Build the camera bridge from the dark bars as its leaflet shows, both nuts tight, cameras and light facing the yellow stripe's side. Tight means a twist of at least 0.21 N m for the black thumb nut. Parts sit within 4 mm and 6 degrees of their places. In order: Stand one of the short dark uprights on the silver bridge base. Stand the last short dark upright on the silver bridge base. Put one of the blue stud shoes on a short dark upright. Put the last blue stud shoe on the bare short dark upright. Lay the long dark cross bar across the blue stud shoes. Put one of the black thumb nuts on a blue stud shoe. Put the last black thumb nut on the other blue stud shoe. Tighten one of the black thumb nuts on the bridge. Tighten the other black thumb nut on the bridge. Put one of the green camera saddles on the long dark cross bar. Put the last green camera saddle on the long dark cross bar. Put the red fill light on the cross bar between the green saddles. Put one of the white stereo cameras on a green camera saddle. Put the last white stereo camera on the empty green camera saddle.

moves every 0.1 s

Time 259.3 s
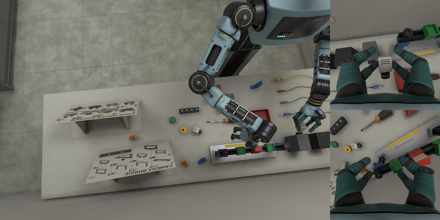C576 R589762280493600500595507468059t518462631i519538631m481538631r481462631e536710332 L673769294497571429400500505038t518527631i519473631m481479631r481520630e700740404

R434542532510438518500
R436547531512440518500
R440552529515442517500
R444556528517444517500
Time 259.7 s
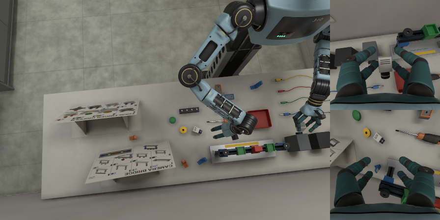C576 R568776290474596500590525535059t518462631i519538631m481538631r481462631e525708339 L673769294497571429400500505038t518527631i519473631m481479631r481520630e700740404

R450559525518446516500
R455561522519449516500
R463557519518455514500
R471549515516462512500
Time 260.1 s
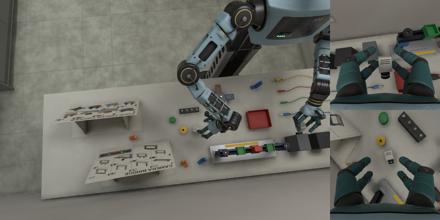C576 R552795297458591500552525582059t518462631i519538631m481538631r481462631e524710341 L673769294497571429400500505038t518527631i519473631m481479631r481520630e700740404

R481536511512473509500
R489521507507484505500
hold
hold
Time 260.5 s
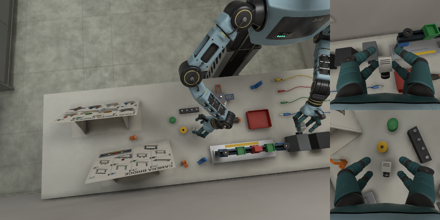C576 R547805300451587498529518594059t518462631i519538631m481538631r481462631e526713341 L673769294497571429400500505038t518527631i519473631m481479631r481520630e700740404

hold
hold
R498510501499499500500t500506500i500494500m500494500r500505500
R496520501t500510500i500490500m500490500
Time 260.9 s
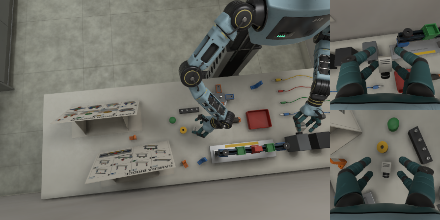C576 R546806300451587498528518594054t518465631i519536631m481536631r481464631e526713342 L673769294497571429400500505038t518527631i519473631m481479631r481520630e700740404

R494526501t500505500i500495500m500495500r500505500
R494526501499499500500t500505500i500495500m500495500r500505500
R494525501t500503500i500496500m500496500r500505500
R494523501r500505500
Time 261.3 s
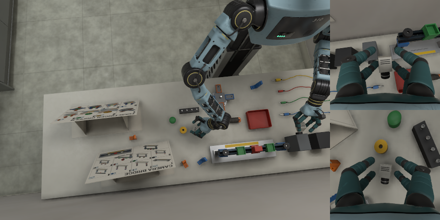C576 R544815299451587497527519594041t518472631i519529631m481529631r481470631e529716342 L673769294497571429400500505038t518527631i519473631m481479631r481520630e700740404

R496516501t500503499i500495499m500495499r500505499
R498509501t500510498i500485497m500486497r500514497
Rt501500500i500500501m500500501r500501500
R500500501500500500500t500498501i500503501m500503501r500498501
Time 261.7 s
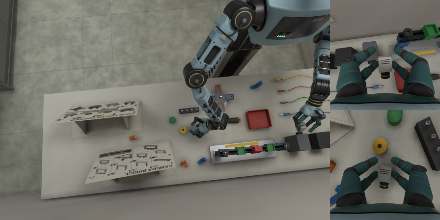C576 R544818300451587496527519594030t519476630i519522631m481523630r481476630e531718342 L673769294497571429400500505038t518527631i519473631m481479631r481520630e700740404

Rt500495501m500506502r500495502
Rr500497501
Rm500492500r500508500
Rm500484497r500515498
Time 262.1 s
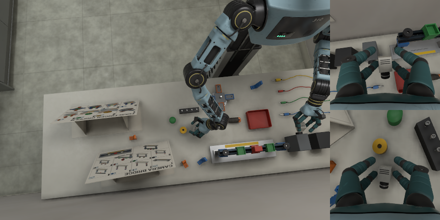C576 R544818300451587497527519594038t519473631i519527631m481524631r481476631e531718342 L673769294497571429400500505038t518527631i519473631m481479631r481520630e700740404

Rm500482495r500518495
Rm500482494r500518494
Rm500482494r500518494
hold
hold
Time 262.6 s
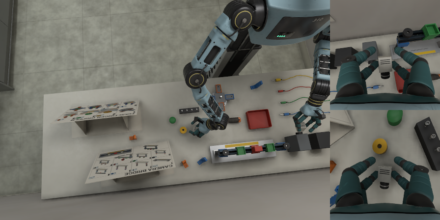C576 R544818300451587497527519594038t519473631i519527631m481521631r481480631e531718342 L673769294497571429400500505038t518527631i519473631m481479631r481520630e700740404

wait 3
R501495501 L500490501
R501491501 L500480501
R502484501 L500470501
R503479501 L500466501
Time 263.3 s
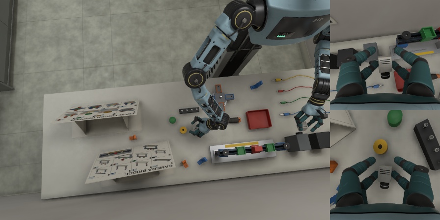C576 R544816300451587497527519594038t519473631i519527631m481521631r481480631e530717342 L673765294497571429400501505038t518527631i519473631m481479631r481520630e700740404

R503474501 L500466501
R503472501 L501471502
R503479501 L501480501
R502487501 L501489501
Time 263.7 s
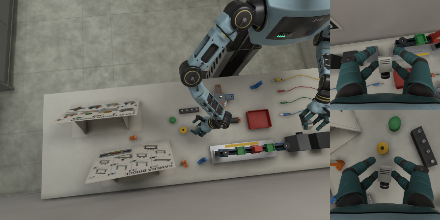C576 R545808300451587496527519594038t519473631i519527631m481521631r481480631e526714342 L673755294497571429400500505038t518527631i519473631m481479631r481520630e699741401

hold
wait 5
L501500502
hold
hold
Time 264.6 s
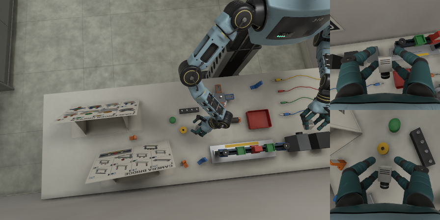C576 R545807300451587497527519594038t519473631i519527631m481521631r481480631e526713342 L673754294497571429400500505038t518527631i519473631m481479631r481520630e699741401

L501499501
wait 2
L499500500e503500496
Re501498497 L490504496502499501500e500501487
L474509489506498503500e493503472
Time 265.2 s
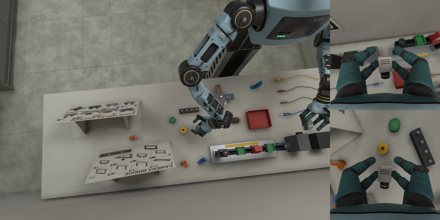C576 R545807300451587497527519595038t519473631i519527631m481521631r481480631e526713342 L671755293497571430400500505038t518527631i519473631m481479631r481520630e700741400

L453514481511498505500e483503452
L434514475515497507500e476500435
L422510473517497509500e471494425
L420503475518497509500e470487424
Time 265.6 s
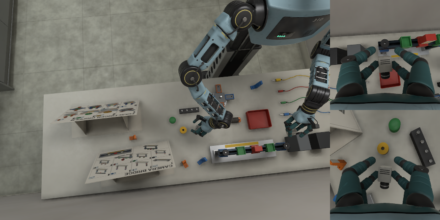C576 R545807300451587497527519595038t519473631i519527631m481521631r481480631e526713342 L651760285493581442400492500038t518527631i519473631m481479631r481520630e693741382

L429497481517498509500e473482432
L447493488513498507500e479482448
L468493495508499505500e487487468
hold
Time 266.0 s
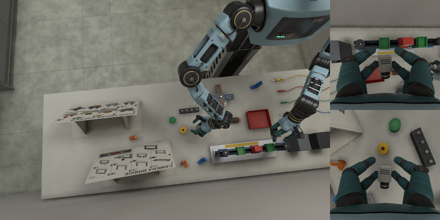C576 R545807299451587497527519594038t519473631i519527631m481521631r481480631e526713342 L634759281489588453401486496038t518527631i519473631m481479631r481520630e686736364

hold
hold
hold
hold
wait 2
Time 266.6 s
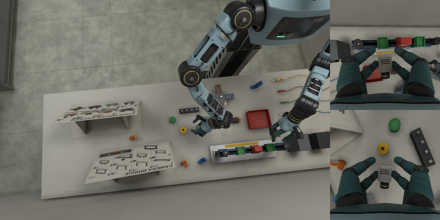C576 R545807300451587497527519594038t519473631i519527631m481521631r481480631e526713342 L633759281488588454401485496038t518527631i519473631m481479631r481520630e685736363

hold
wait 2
L501502491
L501505481501500500500
L501507472
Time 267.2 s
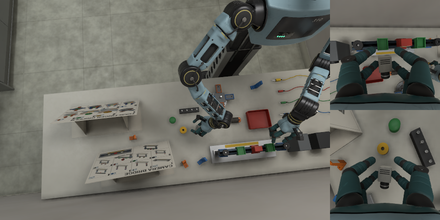C576 R545807300451587497527519594038t519473631i519527631m481521631r481480631e526713342 L633759279488588454401485496038t518527631i519473631m481479631r481520630e684735362

L501507469
L502507470500500499500
L502507474
L502508482
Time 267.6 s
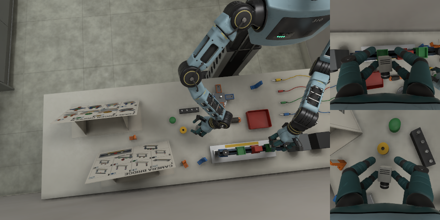C576 R545807299451587497527519594038t519473631i519527631m481521631r481480631e526713342 L633762269489589455401486496038t518527631i519473631m481479631r481520630e681731355

L501509491
L501509497
L501508500
L501508501
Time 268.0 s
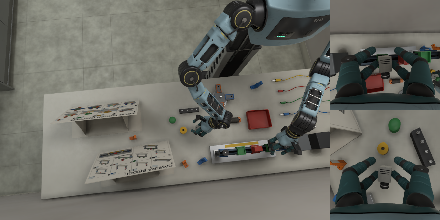C576 R545807300451587497527519594038t519473631i519527631m481521631r481480631e526713342 L633765266489589455401486496038t518527631i519473631m481479631r481520630e680731354

L501508501
L501508501
L501507501
L502505502
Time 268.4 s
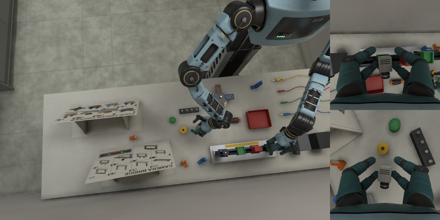C576 R545807300451587497527519594038t519473631i519527631m481521631r481480631e526713342 L633768266489589455401486496038t518527631i519473631m481479631r481520630e680731355

hold
hold
hold
hold
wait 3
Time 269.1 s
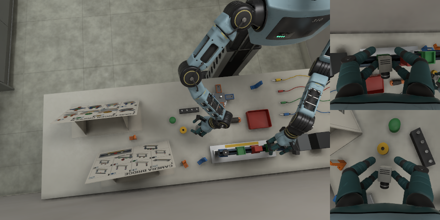C576 R545807300451587497527519594038t519473631i519527631m481521631r481480631e526713342 L634769266489589455401486496038t518527631i519473631m481479631r481520630e680731355

R505495499494510498500 Lm500509498r500492498
R510490497487520495500 Lm500499500r500499500
R515483494479533491500 Lt500502500i500498500m500498500r500502500
R519479492474543488500 Lt500504500i500496500m500496500r500504500
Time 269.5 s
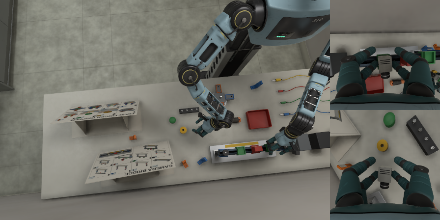C576 R548804298455589495549529582038t519473631i519527631m481521631r481480631e525712343 L634769266489589455401486496040t518528631i519472631m481477631r481522631e680731355

R522476491471551486500 L502495502t500502500i500497500
R523474490470555484500 L502489504e504498497
R524474490471557482500 L502480506m500494500r500505500
R524473489472558481500 L503474508r500505500
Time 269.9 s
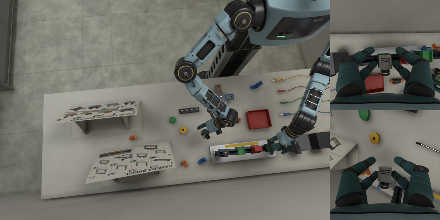C576 R555796295466593488589536528038t518473631i519527631m481521631r481480631e522712346 L634765267489589455401486496044t518530631i519470631m481473631r481526631e681731355

R525474489474559480500 L507470509499500500500r500505500
R524474489476560479500 L515469510497501499500
R524473489478560478500 L531473510494501497500t500501500
R525473489480560476500e498503507 L547478510490502496500
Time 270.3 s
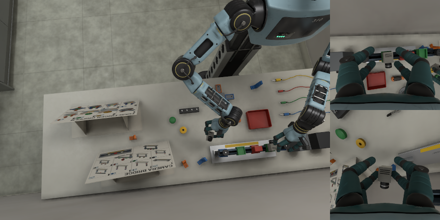C576 R563788290478596481590513459038t518473631i519527631m481521631r481480631e520713349 L640756270490587451401487498044t518530631i519470631m481470631r481530631e685732356

R525473490482560475500e499504506 L561481510487503494500
R525474490484560474500 L568482511485503493500
R525473490486561474500 L569483511484503493500e554503533
R525474490489561473500 L565484510485503493500e552499533
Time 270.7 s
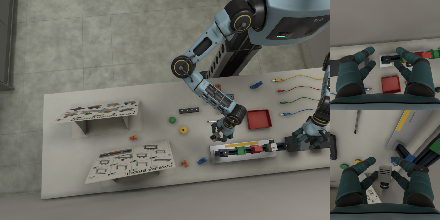C576 R571780287491596475545481412038t518473631i519527631m481521631r481480631e520715351 L660750272493578438400493502044t518531631i519470631m481470631r481530631e700735365

R524474490491560471500 L555486509487503494500
R524474489492560470500 L544489507490502495500
R523474489494560469500 L529492505493501496500
R523474489496560469500
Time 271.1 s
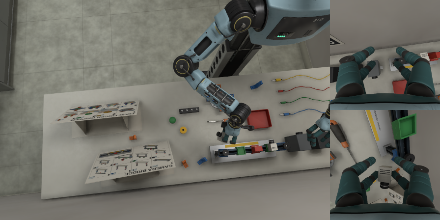C576 R579772283503595469474471408038t518473631i519527631m481521631r481480631e523719354 L674747274496572430400499505044t518531631i519470631m481470631r481530631e712734374

R523475489499559468500
R523475490501558467500
R523476490503556467500
R521477491504552469500
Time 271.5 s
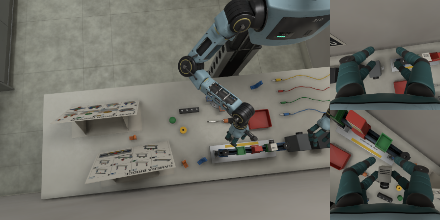C576 R587764279516592464417492444038t518473631i519527631m481521631r481480631e529726357 L674746274496571430400500505044t518531631i519470631m481470631r481530631e713734375

R518480493504545473500e524517505
R515484494504536478500
R510489497502523486500
hold
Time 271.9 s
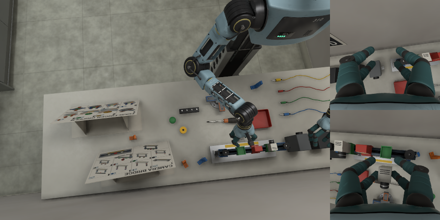C576 R591759276522589460403515479038t518473631i519527631m481521631r481480631e536731358 L675746274496571430400500505044t518531631i519470631m481470631r481530631e713734375

R501497500500505497500
R500499501
hold
hold
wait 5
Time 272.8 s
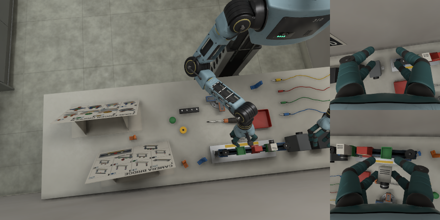C576 R592759276523589460403516481038t518473631i519527631m481521631r481480631e537732359 L674746274496571430400500505044t518531631i519470631m481470631r481530631e713734375

R504502492
R507504482500500501500
R509507473
R510507470 L500500501
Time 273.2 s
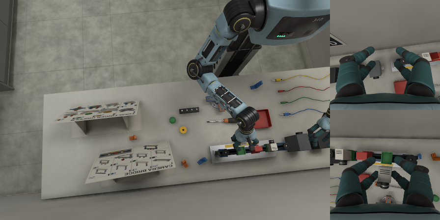C576 R593761271522589460403516481038t518473631i519527631m481521631r481480631e540732355 L674746274496571430400500505044t518531631i519470631m481470631r481530631e713734375

R509507471
R508507475
R505508483
R503509492
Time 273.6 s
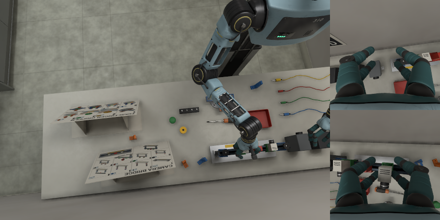C576 R596764263522589460403515481038t518473631i519527631m481521631r481480631e545731349 L674747274496571430400500505044t518531631i519470631m481470631r481530631e713734375

R501509498
R500509500
R500508501
R500508501
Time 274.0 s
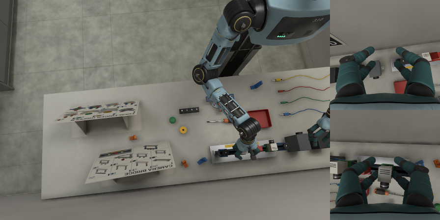C576 R596767262522589460403515481038t518473631i519527631m481521631r481480631e546731349 L674746274496571430400500505044t518531631i519470631m481470631r481530631e713734375

R500508501
R500507501
R500505501
hold
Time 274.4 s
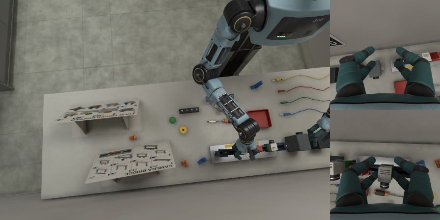C576 R596769262522589460403515481038t518473631i519527631m481521631r481480631e546732350 L674746274496571430400500505044t518531631i519470631m481470631r481530631e713734375

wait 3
Rm500491498r500509498
Rm500501500r500499500
Rt500498500i500502500m500502500r500498500
Rt500495500i500505500m500504500r500496500
